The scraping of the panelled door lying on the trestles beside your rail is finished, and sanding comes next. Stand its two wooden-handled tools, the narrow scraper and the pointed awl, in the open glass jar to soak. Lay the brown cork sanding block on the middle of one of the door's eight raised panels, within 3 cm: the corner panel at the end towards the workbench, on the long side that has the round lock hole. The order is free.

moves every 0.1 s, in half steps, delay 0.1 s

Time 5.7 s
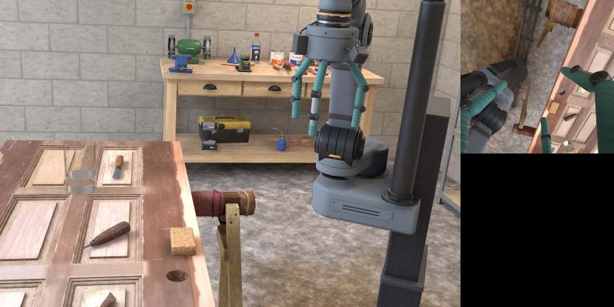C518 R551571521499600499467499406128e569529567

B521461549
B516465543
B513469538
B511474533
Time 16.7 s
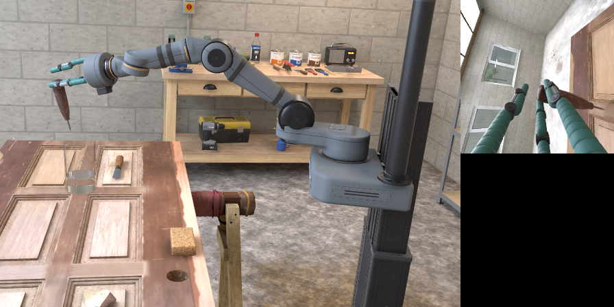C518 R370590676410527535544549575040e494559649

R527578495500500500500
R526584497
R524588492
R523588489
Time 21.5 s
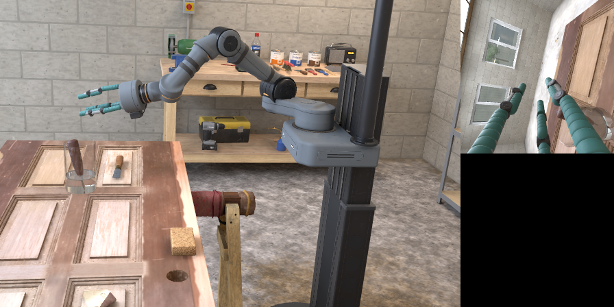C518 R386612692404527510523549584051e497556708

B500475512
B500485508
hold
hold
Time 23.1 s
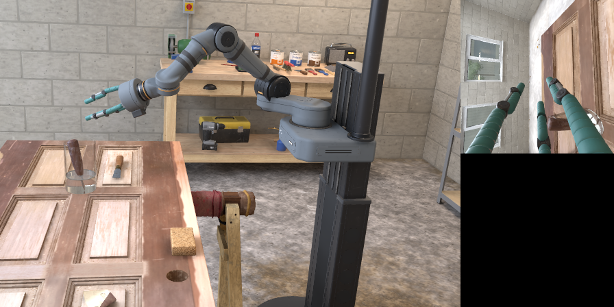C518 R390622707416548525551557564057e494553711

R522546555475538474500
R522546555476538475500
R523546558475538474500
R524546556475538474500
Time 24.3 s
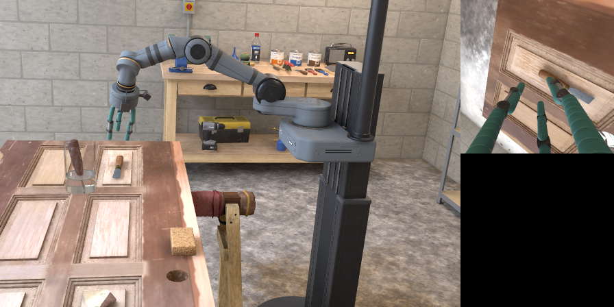C518 R404653741485595527593523472057e473570723

R502556528493512492500
R498540514
R497522505
R498510504
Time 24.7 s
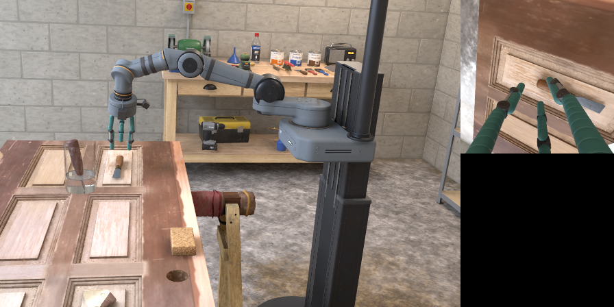C518 R404662745490596524592518467057e470579727

hold
hold
hold
hold
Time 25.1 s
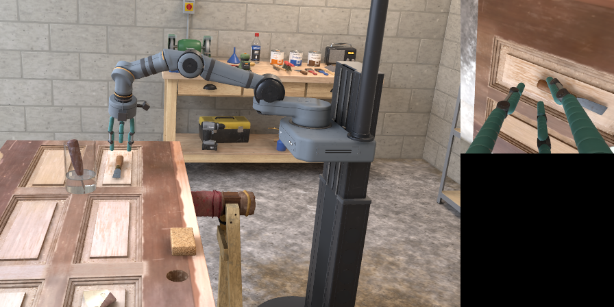C518 R404662745489596524592519467057e470579727

R496518503500504500500
R494534504499506502500
R493542505499506502500
R494536508
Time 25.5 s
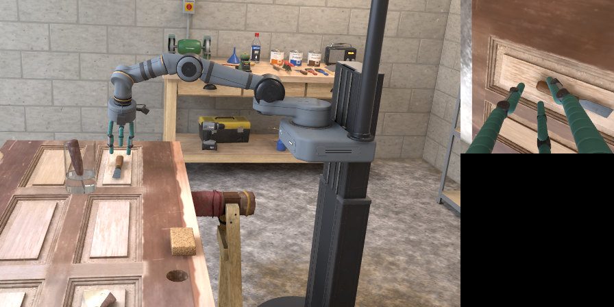C518 R403667746490596524591519464057e469583727

R496530509500500500500
R497524507
R498514504
hold
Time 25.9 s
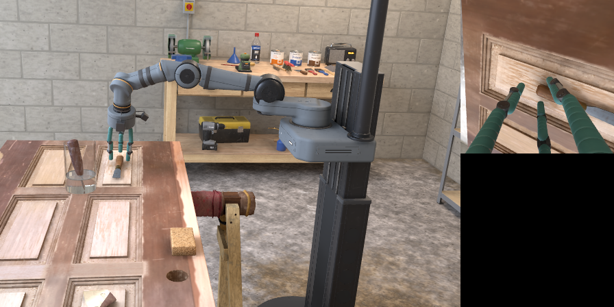C518 R403674747490596524591519463057e468589728

hold
R498500499500500500461
hold
hold
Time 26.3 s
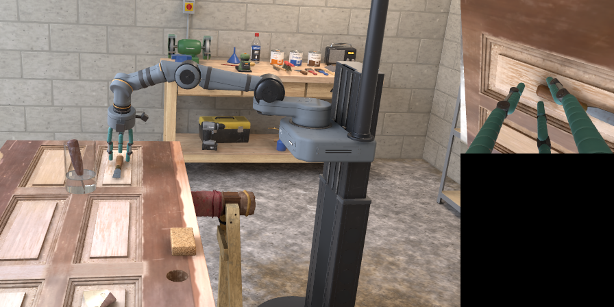C518 R402674747490596524591519463053e467590727

hold
hold
hold
hold
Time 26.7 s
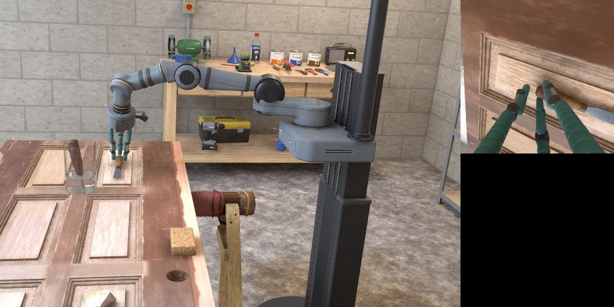C518 R403674747490596524591519463033e467590727

hold
R502494501
R504472495
R507446490
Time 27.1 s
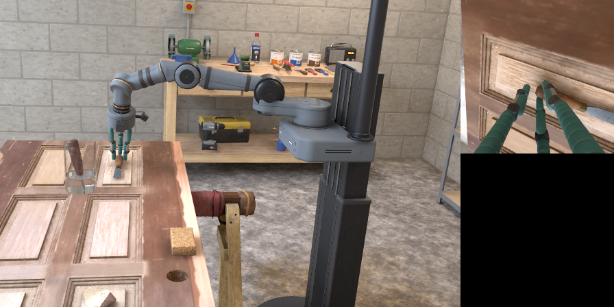C518 R403673747490596525591519463032e468589728

R512426494
R516418503
R515430510
R514450509
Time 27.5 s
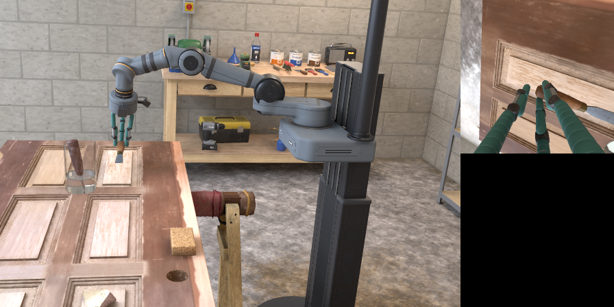C518 R405657747489596525591520464032e470577727

R508474506
hold
hold
hold
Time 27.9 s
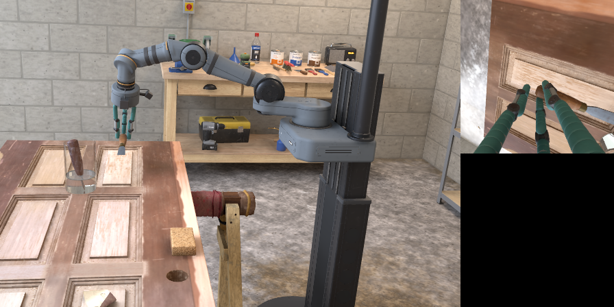C518 R406652748490596525591519463032e472573728

R499474484508496506500
R496446467515490510500
R496424449523486513500
R496414443526486515500
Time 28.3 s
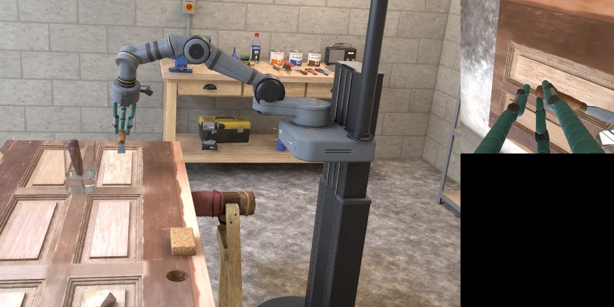C518 R406643742482593533592528471032e477563721

R495410442528486516500
R496410445529486514500
R495412442530486517500
R492412438532486517500e534476443
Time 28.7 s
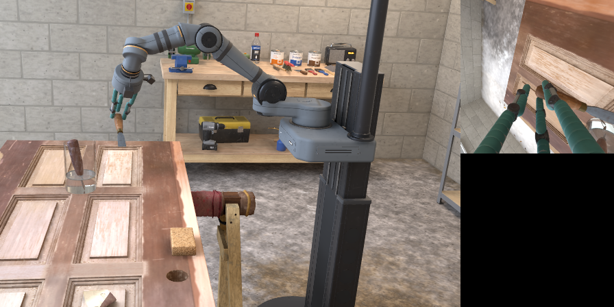C518 R405623730467581548589544489032e485553708

R490414433532484517500
R487416434532484517500
R485420429533482518500
R484424423536482522500
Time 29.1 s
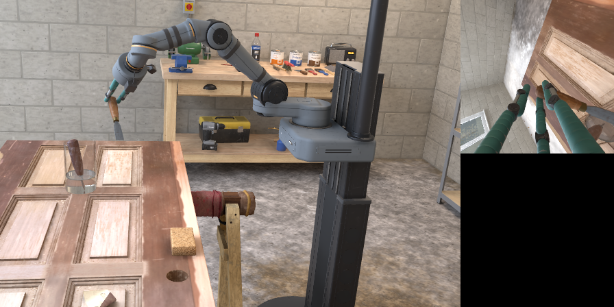C518 R402605715450563560583555511032e492550696

R481428420538482523500
R477434418538480523500
R473440414540480524500
R471448408542478524500
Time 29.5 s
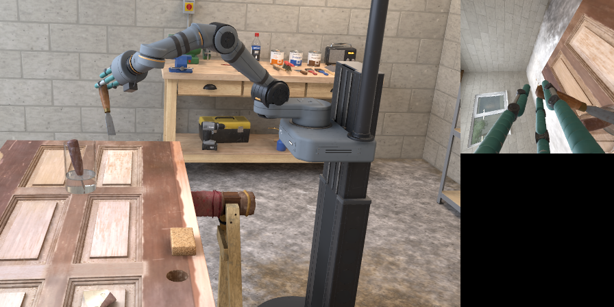C518 R398591698433535565569561538032e495553682

R468458405542478524500
R465466406542478524500
R465476412540478524500
R467486420536480522500
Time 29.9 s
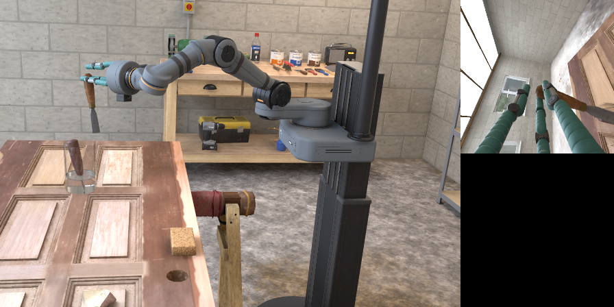C518 R391583677419503559550556566033e493563669

R474492439528484516500
R482496458517490510500
R490496480510494507500
R495498491505496503500
